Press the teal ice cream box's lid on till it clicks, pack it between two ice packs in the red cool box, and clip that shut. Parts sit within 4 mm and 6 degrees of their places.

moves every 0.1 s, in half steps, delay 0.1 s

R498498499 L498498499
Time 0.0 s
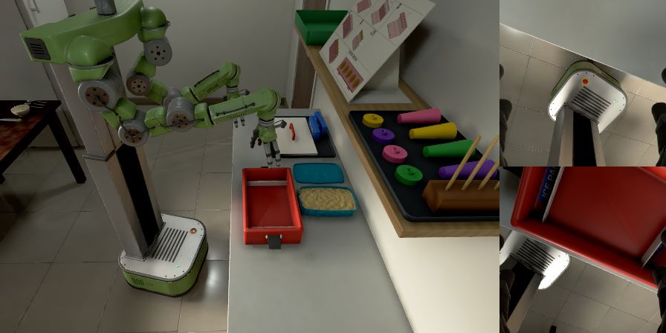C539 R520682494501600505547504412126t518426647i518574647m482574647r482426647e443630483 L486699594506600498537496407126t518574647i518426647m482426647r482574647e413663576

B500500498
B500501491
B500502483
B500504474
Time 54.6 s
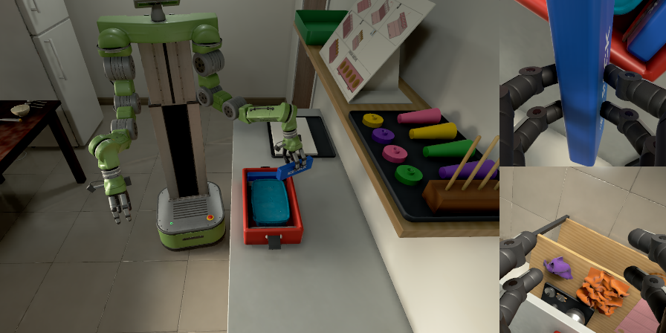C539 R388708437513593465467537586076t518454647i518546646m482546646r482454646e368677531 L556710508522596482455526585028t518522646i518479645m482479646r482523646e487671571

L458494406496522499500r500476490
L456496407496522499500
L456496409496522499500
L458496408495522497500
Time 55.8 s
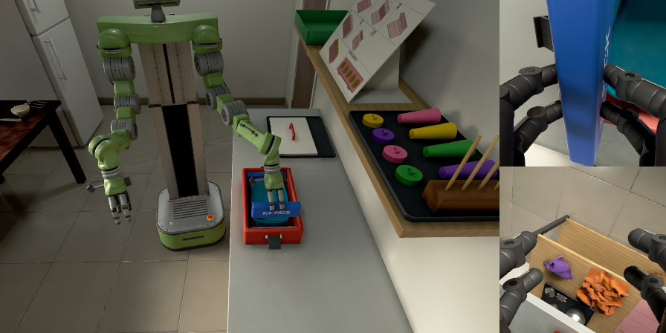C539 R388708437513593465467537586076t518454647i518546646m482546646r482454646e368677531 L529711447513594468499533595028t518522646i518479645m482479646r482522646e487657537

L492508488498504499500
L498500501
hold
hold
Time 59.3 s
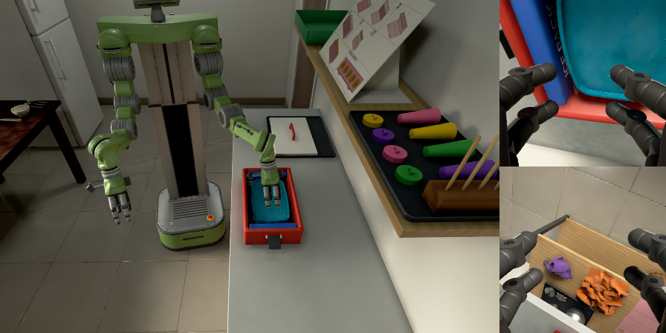C539 R388708437513593465467537586076t518454647i518546646m482546646r482454646e368676531 L529715462518594472518525595044t518530646i518470646m482470646r482530646e483668548

L521506606514522490500
L521506606514522490500
L521506606514524490500
L521506606514524490500
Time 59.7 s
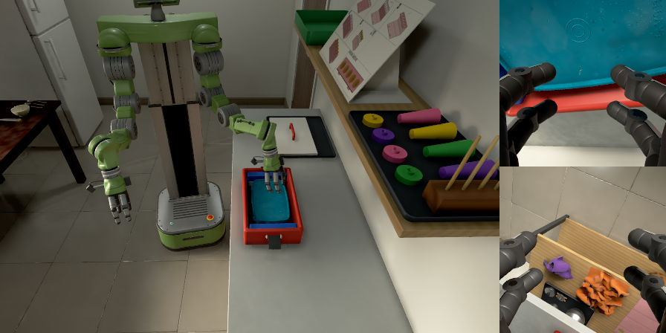C539 R388708437513593465467537587076t518454647i518546646m482546646r482454646e368676531 L534716485522595476536515592045t518530646i518470646m482469647r482531647e480676563

L521504606514522490500
L521504604514522492500
L519506605514522492500
L519506605514524492500
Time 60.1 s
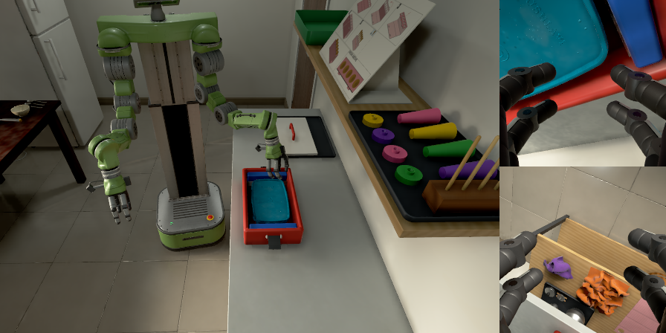C539 R388708437513593465467537586076t518454647i518546646m482546646r482454646e368676531 L539716508525595480553504585045t518530646i518470646m482469647r482531647e476681576

L521506606514524492500
L521506606514522492500
L521504604514522492500
L521504604514522492500
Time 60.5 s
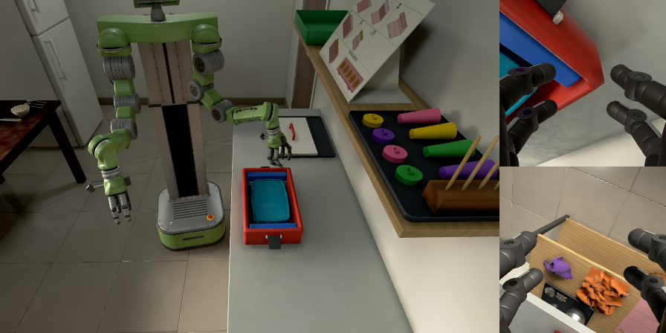C539 R388708437513593465467537586076t518454647i518546646m482546646r482454646e368676531 L544717531528595484567492574045t518530646i518470646m482469647r482531647e471685587

L521504604514522492500
Re499498498 L521504604514522492500e480520525
L521504604514522492500
L521504604517522493500
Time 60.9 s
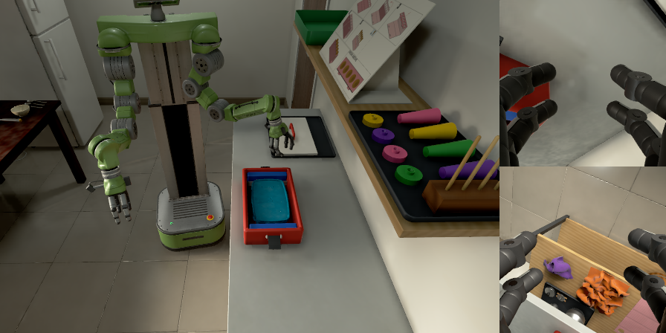C539 R388708437513593465467537586076t518454647i518546646m482546646r482454646e368676531 L549718553532594488578481560045t518530646i518470646m482469647r482531647e466688594

L519504605517522493500
L518504603515522494500
L520504603515522494500
L522502602517522493500
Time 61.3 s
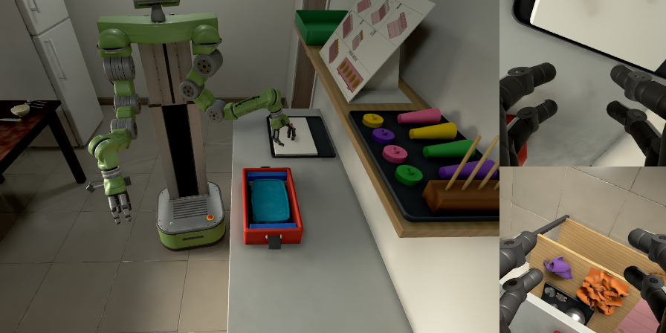C539 R388708437513593465467537586076t518454647i518546646m482546646r482454646e368676531 L554719576535593492586472543045t518530646i518470646m482469647r482531647e463691598

L520502603517522493500
L521504604515522494500
L521504604515522494500
L519502601517520495500
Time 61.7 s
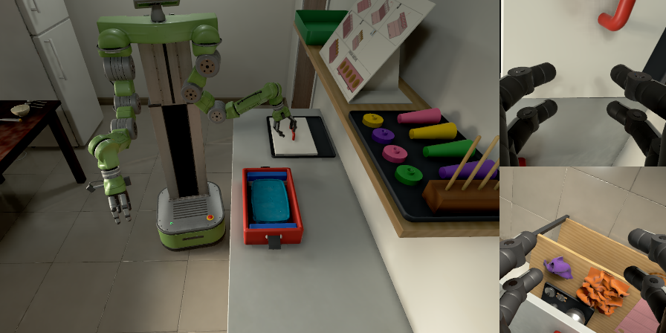C539 R388708437513593465467537586076t518454647i518546646m482546646r482454646e368676531 L558720596538592496590464526045t518530646i518470646m482469647r482531647e464693600

L519502590515518495500
L516502576513516496500
L511502559512512497500
L506500542508508498500
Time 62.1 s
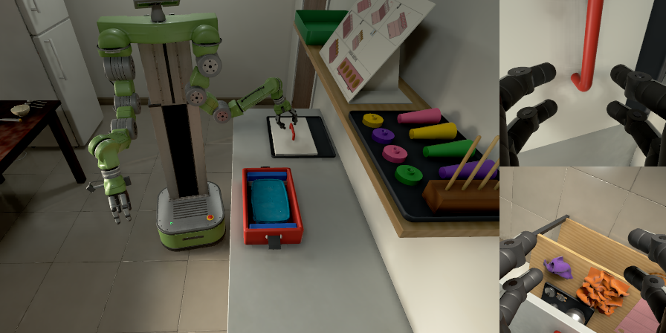C539 R388708437513593465467537586076t518454647i518546646m482546646r482454646e368676531 L563721619541591500591459507045t518530646i518470646m482469647r482531647e468694602

L502500522
L500498508
hold
hold
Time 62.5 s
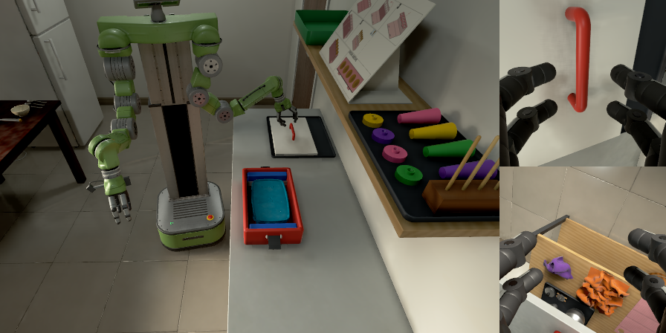C539 R388708437513593465467537586076t518454647i518546646m482546646r482454646e368676530 L564721624542591501591458502045t518530646i518470646m482469647r482531647e470695604

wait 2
L500500500
hold
L500500500
L498500501
hold
L499502502t500498501i500502501m500503500r500497500
L507516502t500496501i500504501m500505500r500495500
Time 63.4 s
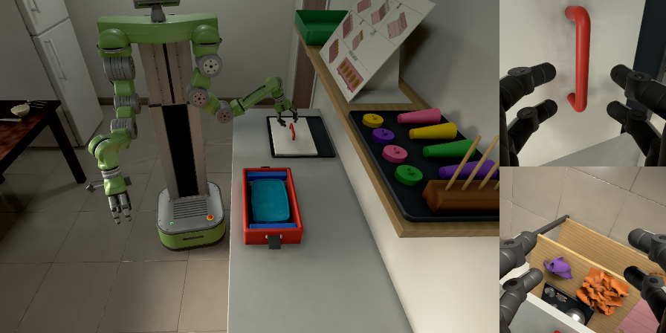C539 R388708437513593465467537586076t518454647i518546646m482546646r482454646e368676531 L564721624542591501591458502045t518530646i518470646m482469647r482531647e470695603

L513532502t500498500i500503500m500504499r500496499
L517538501499500498500t500492498i500512497m500513497r500488497
L517536501t500499500i500502500m500501500r500499500
L515534502
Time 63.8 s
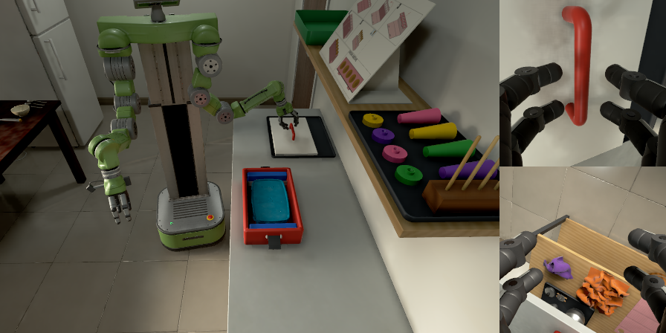C539 R388708437513593465467537586076t518454647i518546646m482546646r482454646e368676531 L568728624542591501591458502031t518524646i518477646m482478645r482522645e471696604

L513530502i500496501
L506518500
hold
hold
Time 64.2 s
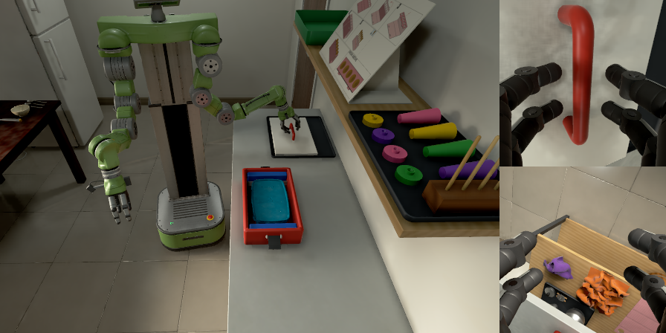C539 R388708437513593465467537586076t518454647i518546646m482546646r482454646e368676531 L570734624542591501591458502036t518526647i518474647m482474647r482526647e472698604

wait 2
L499498502t500494500i500506500m500506500r500495500
Lt500488500i500511500m500511500r500489500
Lt500487500i500512500m500512500r500488500
Lt500498499i500502499m500502499r500497499
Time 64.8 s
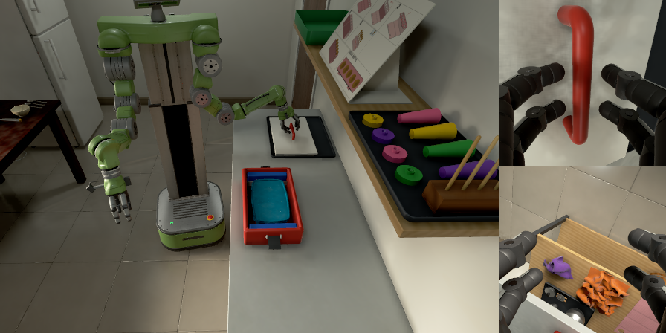C539 R388708437513593465467537586076t518454647i518546646m482546646r482454646e368676531 L570734624543590501590457502025t518520647i518479647m482479647r482521647e472698604

Lt500495498i500508498m500508498r500493498
Lt500491496i500514495m500514495r500487495
Lt500486494i500520491m500520491r500481492
Lt500487495i500519492m500518492
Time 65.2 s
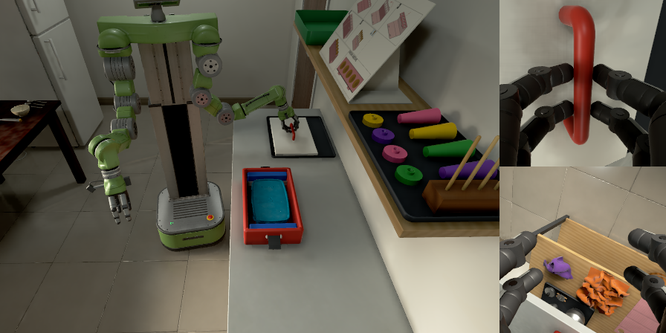C539 R388708437513593465467537586076t518454647i518546646m482546646r482454646e368676531 L570734624543590501590457502012t518514646i518486646m482486646r482514646e472698604

L498486501i500518492
L498464501
L498436501
L495412497
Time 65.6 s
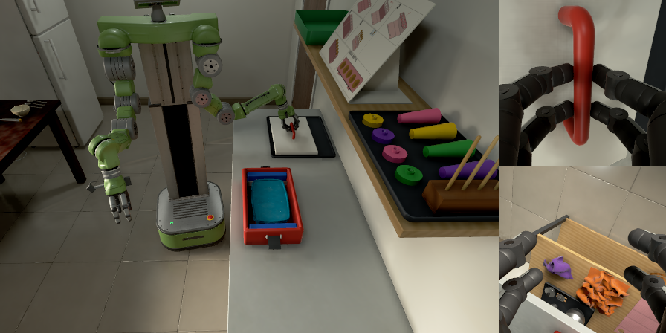C539 R388708437513593465467537586076t518454647i518546646m482546646r482454646e368676531 L570731624543590501590457502011t518513646i518486646m482486646r482513645e472697604

L490406480
L484414455
L478434432
L472460412
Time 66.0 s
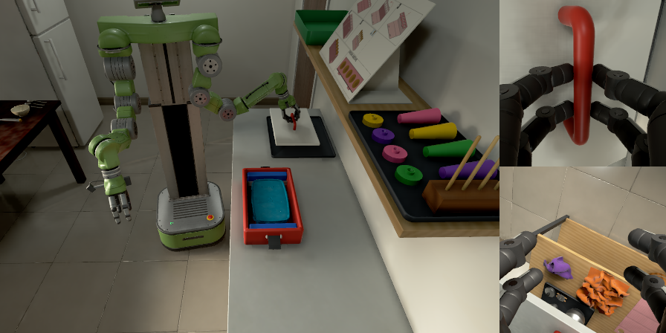C539 R388707437513593465467537586076t518454647i518546646m482546646r482454646e368676531 L568712619543590501590457502011t518513646i518486646m482486646r482513645e475691604

L469482403
L468492399
L468498399
L466500400
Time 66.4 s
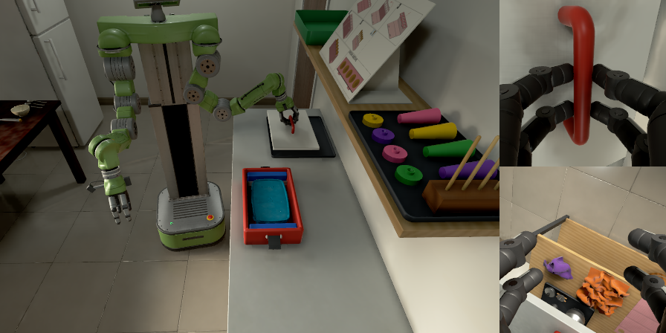C539 R388708437513593465467537587076t518454647i518546646m482546646r482454646e368676531 L562707598543590502590457502011t518513646i518486646m482486646r482513645e469690599

L466498400
Re499498498 L468498399e496502487
L468498399
L468498401498502501500
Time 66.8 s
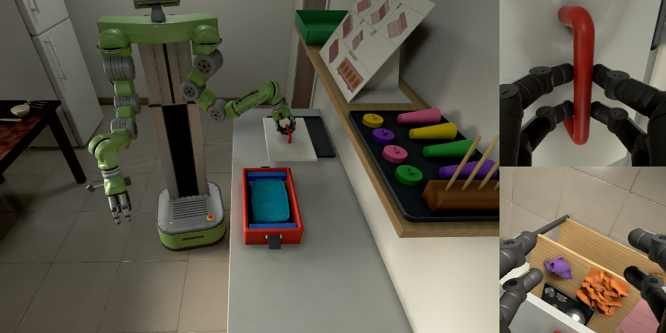C539 R388707437513593465467538586076t518454647i518546646m482546646r482454646e368676531 L555707576543590502590457502011t518513646i518486646m482486646r482513645e466690596

L468498401
L468496401
L468496401
L468496401
